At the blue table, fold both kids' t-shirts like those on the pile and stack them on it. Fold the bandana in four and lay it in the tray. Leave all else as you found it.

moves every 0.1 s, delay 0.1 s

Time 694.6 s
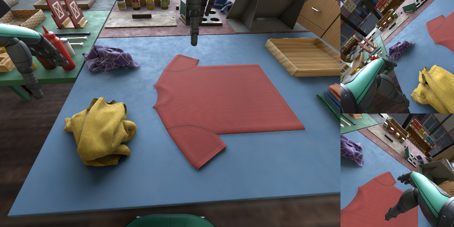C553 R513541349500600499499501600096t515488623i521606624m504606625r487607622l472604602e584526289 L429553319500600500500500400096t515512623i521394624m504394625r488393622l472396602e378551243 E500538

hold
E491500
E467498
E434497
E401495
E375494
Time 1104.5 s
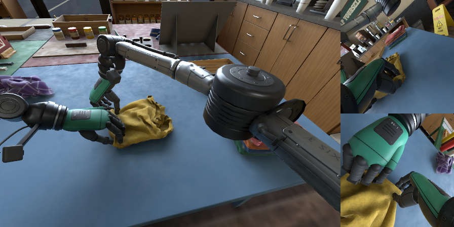C545 R452590338524597508408526471005t516540622i521561625m504561625r488556622l472558609e528536293 L461589310530595510409531472005t516460622i521440625m504440625r487443622l472442609e377546233 E494530

R507491502499500502500l500499500 L506492502498500503500m500506498
R510485503499500503500t501513495m500495498r500499500 L509486502498500505500l500501500
R511480504499500505500i499489496m500495498l500499500 L511481503499500506500
R512477504498500505500 L512479503498500507500
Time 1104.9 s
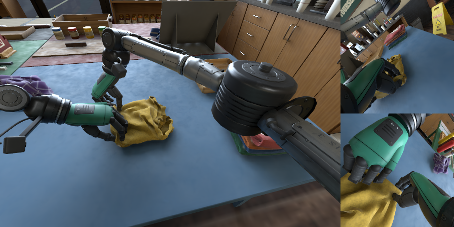C545 R455586339521598507407522471005t516540622i521560625m504560625r488555622l472557609e532535295 L463585311524597507408525471004t516460622i522441625m504441625r487445622l472443609e377545236 E494530

R512477504498500505500e518491504 L513478503498500507500
R512478503498500505500 L512479503498500507500
R511479503498500505500 L511481503498500506500
R509483503499500504500t501514495 L509485502499500505500t501486495
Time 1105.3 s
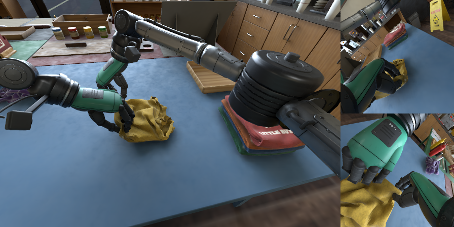C545 R460575340512599504405513470004t516540622i521560625m504559625r488555622l472557609e541532297 L469575312514599504405514471004t516460622i522441625m504441625r487445621l472444609e381543246 E494530

R506488502499500503500 L507488501499500504500
R503493501r500499500 Lm500506498l500501500
Rm500495498l500499500 L501498500i499511497
hold
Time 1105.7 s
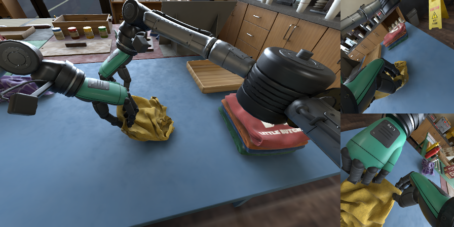C545 R462572341510599503405510470004t516540623i521560625m504559625r488554622l472557609e543531298 L470572313510599503405510470004t516460623i522441625m504441625r487445621l472444609e383542249 E494530

Ri499488496 Lr501502500
Lt501485494i499511496m500506497l500501500
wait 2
Rt501514494 Li499511496
R500499499 L500499500m501506498
R500493499501500500500e500493498 L501493499e500491499
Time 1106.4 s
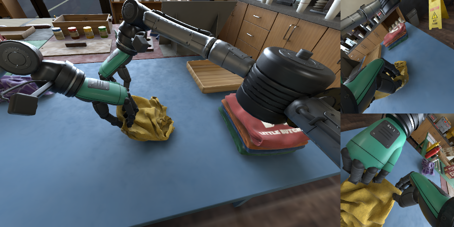C545 R462572341510599503405510470004t516540623i520560625m503559625r488554622l472556609e543531298 L470572313510599503405511470004t516460623i521441626m504442625r488446622l472445609e383542249 E494530

R501484499e498483494 L501484499501500500500e501482497
R501475499e494474490 L500476498e503475495
R500472498e491472489 L500473498e504473496
R500474499e491474490 L500475499r500502500e504475497
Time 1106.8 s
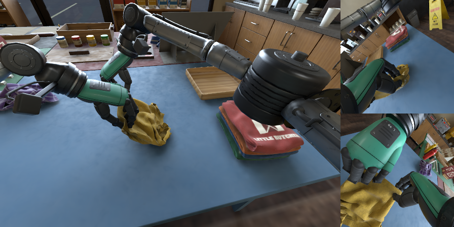C543 R462571344510599504405510470004t516540623i520560625m503559625r488554622l472556609e542532299 L470572316510599504405511470004t516460623i521441626m504442626r488446622l472445609e383543252 E494530

R500481500e492479491 L500481500e503479497
R500485501e492482491 L500485501i499512496e503482497
R500485500e491482491 L501484500e503482497
R500484500e490480490 L500483499e503481497
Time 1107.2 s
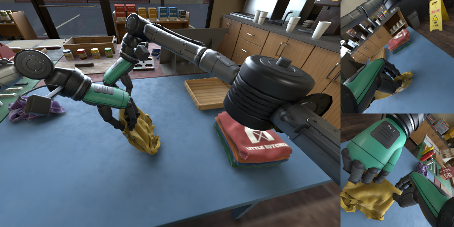C541 R461572348510599503405510470004t516540623i520560625m503559625r488554622l472556609e537532299 L469573320510599504405511470004t516460623i521441626m504442626r488447622l472445609e384543254 E494530

R500484500e489480489 L500484499t502484494m500506497e503481496
R500485500e486480488 L500485500e504481497
R500488501e483480486 L500488501e504479497
Re486487491 L500495500499500500500l500501500e503486498
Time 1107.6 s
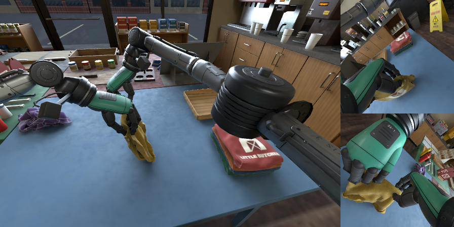C538 R460576353510599504405510470004t516540623i520560625m503559625r488554622l472556609e532534300 L469576325510599504405511470004t516460623i521441626m504442625r488447622l472445609e384545258 E494530

R500501500 L500500500
hold
hold
hold
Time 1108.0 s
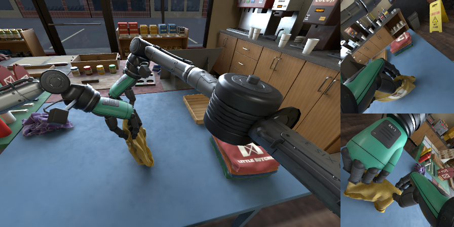C538 R460580355510599504405510470004t516540623i520560625m503559625r488554622l472556609e528534298 L469579327510599503405510470003t516460623i521441626m504442625r488447622l472446609e385545258 E494530

hold
R500498499499500500500
hold
hold
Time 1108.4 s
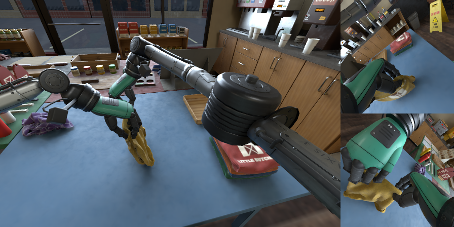C538 R460579355510599503405510470004t516540623i520560625m503559625r488554622l472556609e527534298 L469579327510599503405510470003t516460623i521441626m504442625r488447622l472446609e385545259 E494530

R500499500
hold
hold
hold
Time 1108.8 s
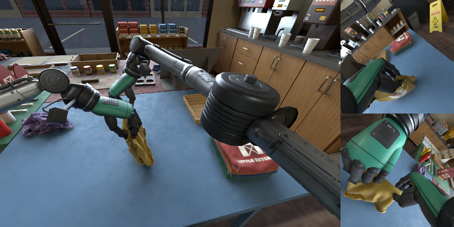C538 R460579355510599503405510470004t516540623i520560625m503559625r488554622l472556609e527534298 L469579327510599503405510470003t516460623i521441626m504442625r488447622l472446609e385545258 E494530

hold
hold
hold
hold
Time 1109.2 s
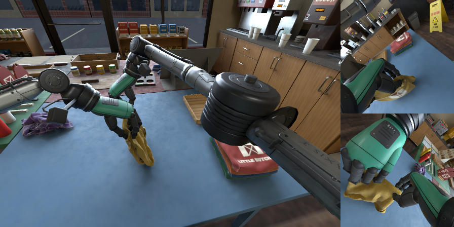C538 R460579355510599503405510470004t516540623i520560625m503559625r488554622l472556609e527533298 L469579327510599503405510470004t516460623i521441626m504442625r488447622l472446609e385545258 E494530

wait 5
R501495500500501500500 L501495500500501501500
R502491501500503501500 L501491501500502502500
R504486503499504502500 L501487501500504502500
R506484504499505502500 L501484502499505503500
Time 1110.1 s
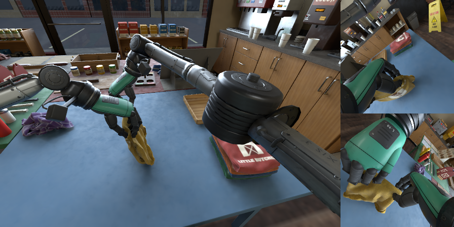C538 R460577355510600503405510472004t516540623i520560625m503559625r488554622l472556609e529533299 L469577327509600503405509471004t516460623i521441626m504442625r488447622l472446609e386544259 E494530

R506482504499506503500 L500482503499506503500
R507481505500508503500 L500481503499507504500
R508480505500508503500 L499481504499508505500
R507481505499508504500e518491504 L499481504500509505500
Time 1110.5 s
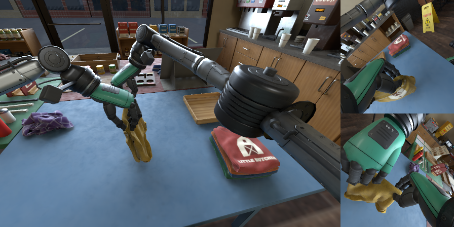C538 R463570357506600501402506480004t516540622i520560625m503559625r488554622l472556609e535531301 L469570328504600501402504480003t516460623i521441626m504442625r488447622l472446609e389541264 E494530

R506483505499509504500 L498483504500509505500
R506484505500509504500 L497484504499509505500
R505485505500510504500 L496485505499510505500
R505487506500511503500 L495488505500510505500
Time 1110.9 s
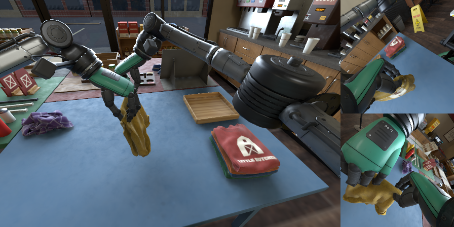C538 R465563359501600500400500493004t515540622i520560625m503559625r488554622l472556609e543528302 L467563329497600500400497493003t516460623i521441626m504442625r488447622l472446609e394538269 E494530

R505488506500511503500 L494489506501511506500
R505489506500512504500 L492489506501512506500e513487511
R506489506501513505500 L492489507501514507500
R506490506501514504500 L492490508501514507500
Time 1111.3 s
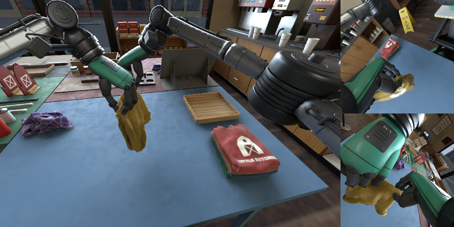C538 R467558362495600500401496510004t515540622i520560625m503559625r488554622l472556609e550527303 L464558332489599502401489509003t517460623i521441626m504442625r488447622l472446609e399534274 E494530

R506490505501515504500 L491491509501515507500
R505490505501516504500 L490490510502515507500
R505490506501516504500 L490491510503516507500
R504491505502515504500 L490492510503516507500
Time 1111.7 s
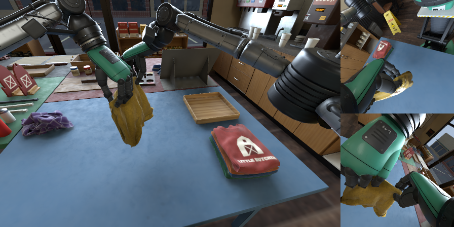C538 R469554364490599503406489531004t515540622i520559625m503559625r488554622l472556609e559525303 L460554336480598507407479530003t517460623i521441626m504443625r488447622l472446609e405529279 E494530

R504492504502515504500 L490492511503515507500
R504493504502516504500e513488497 L490492512504515507500
R503493504503515504500 L491493512504515506500e511484502
R502494504503514503500 L491495511504514506500e510482502
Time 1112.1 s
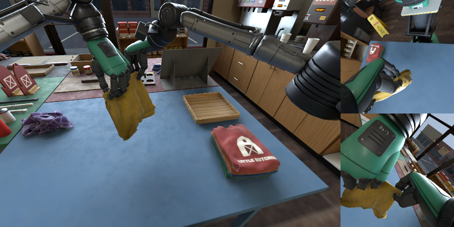C538 R470550367485599508416483551004t514540622i520559625m503559625r488554622l472556609e565522302 L455550341473595517419468549003t518460623i521441626m504443625r488447622l472446609e412525282 E494530

R501494504503514503500 L490495512504514506500e509485500
R500494504503515503500 L489496513504515505500e509488501
R499494504503515503500 L488495515505515504500e508489501
R498495504504516503500 L487495516506515504500e506492500
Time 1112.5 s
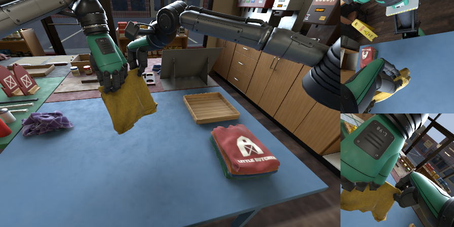C538 R471548369483597516430477567004t514540622i520559625m503559625r488554622l472556609e568517300 L451548347470591528434459563003t518460623i521441626m504443625r488448622l472446609e416519283 E494530

R496495504504516503500 L486495516506515505500e507493501
R495496504504516503500 L486496516506516505500
R494496504504515503500 L487496516506515503500
R494496503504514502500 L487497516506514503500
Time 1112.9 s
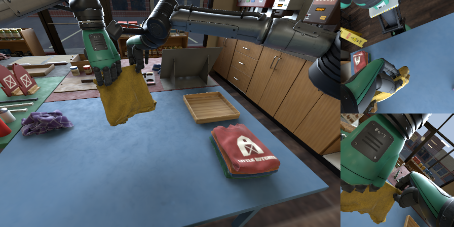C538 R470546371483595525448470580004t514540622i521559625m503559625r488554622l472556609e566513299 L445546354472587542453450573003t518460623i521441626m504443625r488448622l472446609e419516283 E494530

R494497502504513501500 L488497514505512503500
R494497502503511501500 L490497512504511502500
R496497502503508501500 L492498509504508501500
R497498501502506501500e491495499 L494499507503506501500
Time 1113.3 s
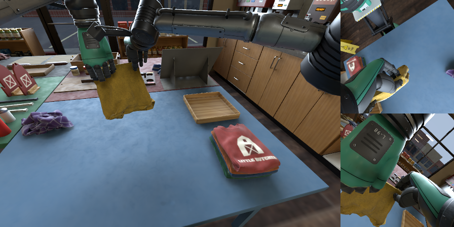C538 R467545373486594532464465587004t513540622i521559625m503559625r488554622l472556609e561510299 L440545361478582552469443576003t518460623i521441626m504443625r488448622l472446609e420515283 E494530

R498499501501504500500
hold
hold
hold
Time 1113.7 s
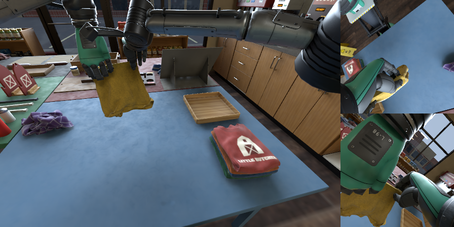C538 R466544373488593535470463588004t513540622i521559625m503559625r488554622l472556609e558509298 L439545363481581555473441576003t518460623i521441626m504443625r488448622l472446609e420515283 E494530

L500499500
hold
hold
hold
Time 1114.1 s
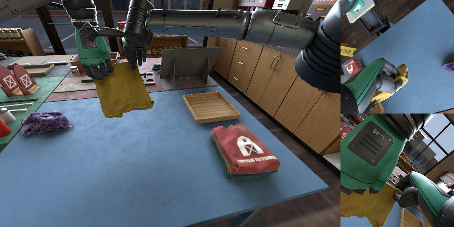C538 R466544373488593535470463588004t513540622i521559625m503559625r488554622l472556609e558509298 L439544363480581555473441576003t518460623i521441626m504443625r488448622l472446609e420515283 E494530

hold
hold
hold
hold
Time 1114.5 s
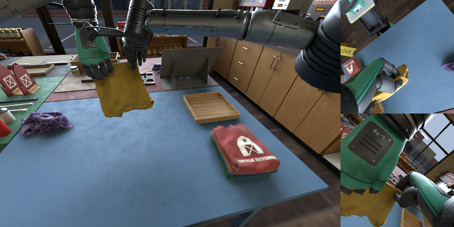C538 R466544373488593535470463588004t513540622i521559625m503559625r488554622l472556609e558509298 L439544363480581555473441576003t518460623i521441626m504443625r488448622l472446609e420515283 E494530

hold
hold
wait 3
B500499500
B500494498
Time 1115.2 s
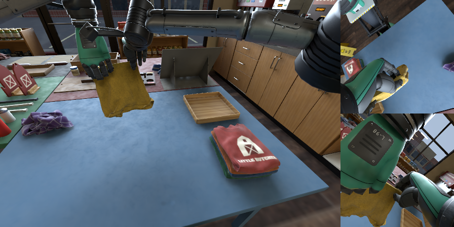C538 R466544373488593535470463588004t513540622i521559625m503559625r488554622l472556609e558509298 L439544363480581555473441576003t518460623i521441626m504443625r488448622l472446609e420515283 E494530

B500484494
R504499500500500501500 B500474490
B500464486
R506499500 B500455483
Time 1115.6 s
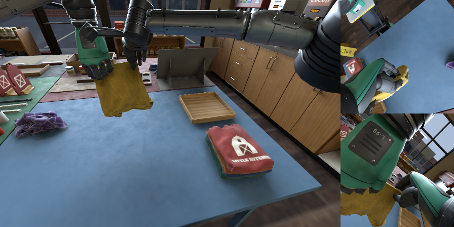C538 R466544373488593535469463588004t513540622i521559625m503559625r488554622l472556609e560509299 L439545363481581555473441576003t518460623i521441626m504443625r488448622l472446609e421515283 E494530

B500447480
B500442478
B499439476
B499437476
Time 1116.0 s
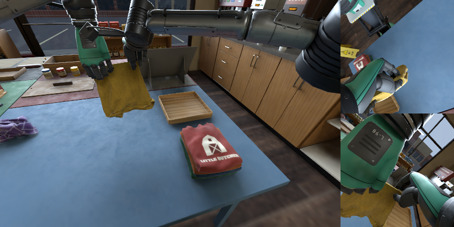C538 R466544373488593535470463588004t513540622i521559625m503559625r488554622l472556609e559509298 L439545363481581555473441576003t519460623i521441626m504443625r488448622l472446609e420515283 E494530

R501499499 B499436476
B500438476
B500442477
Lm500505498 B500448480
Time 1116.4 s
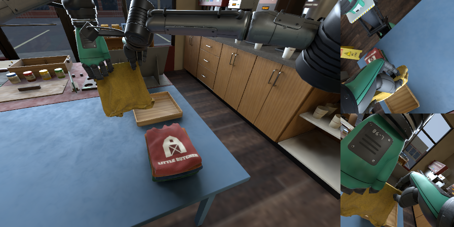C538 R466544373488593535470463588004t513540622i521559625m503559625r488554622l472556609e558509298 L439544363480581555473441576003t519460623i521441626m504443625r488448622l472446609e419515283 E494530

B500455483
B500463486
Lt499483493m501505498 B500473490
B500484494
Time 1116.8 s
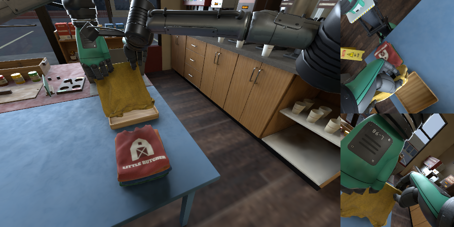C538 R466544373487593535470463588004t513540622i521559625m503559625r488554622l472556609e558509298 L439544363480581555473441576003t519460623i521441626m503443625r488448622l472446609e419515283 E494530

hold
hold
hold
hold
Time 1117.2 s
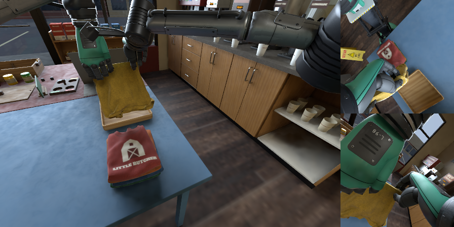C538 R466544373487593535470463588004t513540622i521559625m503559625r488554622l472556609e558509298 L439544363480581555473441576003t519460623i521441626m504443625r488448622l472446609e420515283 E494530

hold
hold
hold
hold
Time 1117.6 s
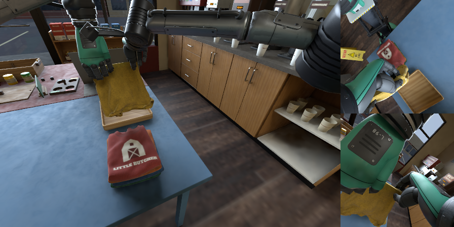C538 R466544373488593535470463588004t513540622i521559625m503559625r488554622l472556609e558509298 L439544363480581555473441576003t519460623i521441626m504443625r488448622l472446609e419515283 E494530

hold
hold
hold
hold
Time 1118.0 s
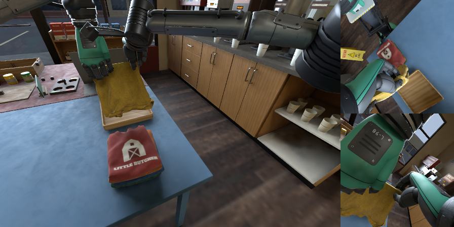C538 R466544373488593535470463588004t513540622i521559625m503559625r488554622l472556609e558509298 L439544363480581555473441576003t519460623i521441626m504443625r488448622l472446609e420515283 E494530

hold
hold
hold
hold
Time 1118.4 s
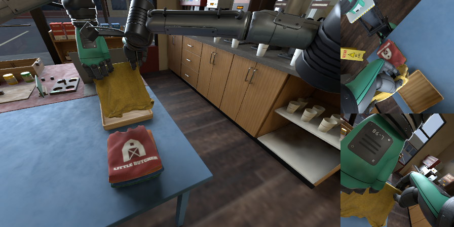C538 R466544373488593535470463588004t513540622i521559625m503559625r488554622l472556609e558509298 L439544363480581555473441576003t519460623i521441626m504443625r488448622l472446609e420515283 E494530

R499504500501500500500 L499504501
R497508501 L497508501
R496513501502499500500 L495512502
R496515502503499501500 L495514502
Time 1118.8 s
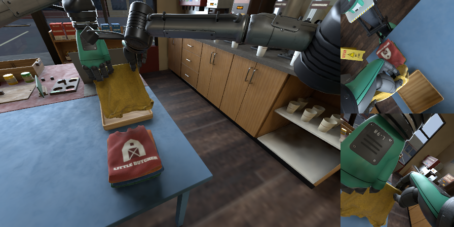C538 R466546374488593536470462588004t513540622i521559625m503559625r488554622l472556609e558510299 L438546364480581555473441576003t519460623i521441626m504443625r488448622l472446609e419516283 E494530

R496516501503500501500 L496517501
R496516501503500501500 L496517500
R496515500503500501500 L496515500500499500500
R497514499503500501500 L497513499
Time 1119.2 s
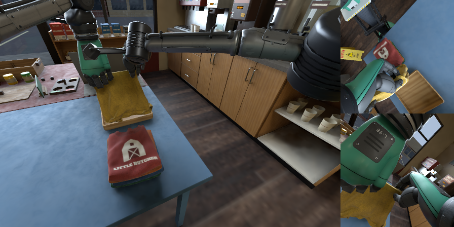C538 R464553374486591539469458586004t513540622i521559625m503559625r488554622l472556609e557513300 L436553364480581555473441576003t519460623i521441626m504443625r488448622l472446609e416519283 E494530

R498513497502499501500e501503501 L498511497
R500511495502499501500 L500511495
R501509493503500501500 L501510492501500500500
R503509490502500501500 L503509489
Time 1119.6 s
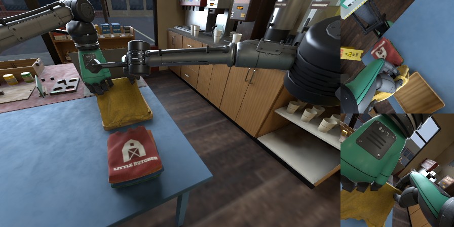C538 R463559373485589542469455584004t513540622i521559625m503559625r488554622l472556609e558516301 L435559363480581555472441576003t519460623i521441626m504443625r488448622l472446609e414522282 E494530

R504508489502500501500 L503506488501499500500
R504506488502500501500 L504505487
R505504487502500501500 L505504487501500500500
R505503486502500501500 L505503486e489498493
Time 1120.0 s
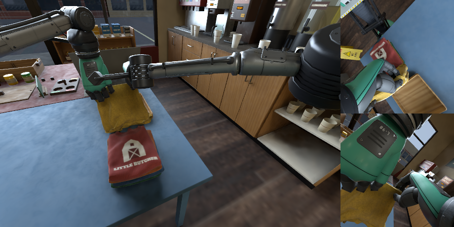C538 R464562369483587546470451582004t513540622i521559625m503559625r488554622l472556609e562517301 L437562358479580556472440575003t519460623i521441626m504443625r488448622l472446609e407525279 E494530

R506502484502500501500e509496498 L506502484
R507502483502500500500e509497498 L506501483500500501500
R507501483502500500500m501494498e510498498 L506501483
R507502483502500501500 L507501483501500500500
